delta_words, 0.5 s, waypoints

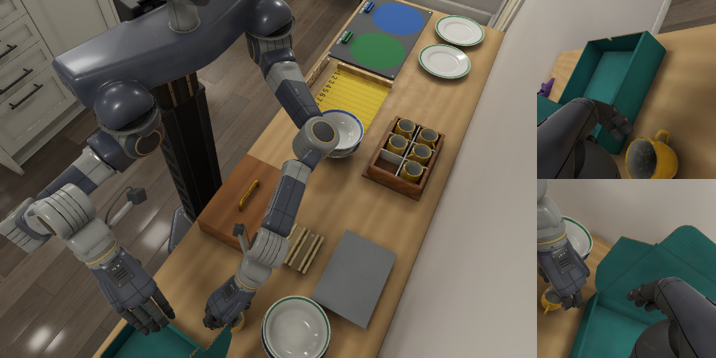R -227 749 216, 0 100 0, 70 0 -72, 96, tips 15 -12 123, 21 106 124, 4 106 125, -13 107 122, -28 104 102. L -87 935 225, 9 98 -18, 89 0 46, 59, tips 15 -8 125, 24 -82 126, 6 -83 126, -10 -40 66, -21 -39 60. Base. Camera 1877, 0 84 54, 100 0 0

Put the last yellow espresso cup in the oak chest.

R right 0 tipaway 0 L down 25 near 1 tipaway 0 close 24t501488499i500507499m500507498r500500499l500500499 B500500500
